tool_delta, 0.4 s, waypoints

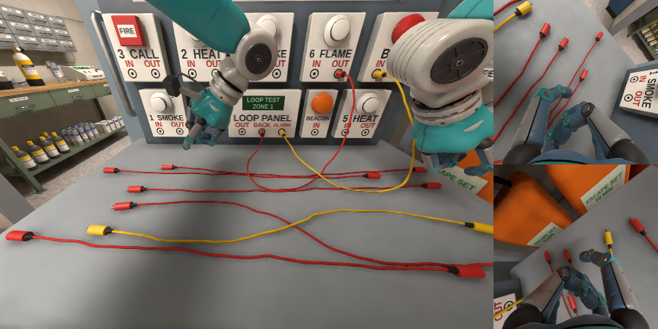R 365 150 242, 68 73 5, -72 68 -14, 0, tips 0 23 79, 17 0 123, 0 -5 96, -16 0 123. L -125 152 340, -62 78 8, -77 -63 10, 0, tips 0 -24 79, 16 0 123, 0 5 96, -17 0 124. Base. Head 0 32. Camera 246, 0 53 85, 100 0 0

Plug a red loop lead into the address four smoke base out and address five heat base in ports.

R464502534493506519500t500500506i500500500m500494490r500500500 L485503530500510487500t500501504i500500500m500506490r500500500 B500500500
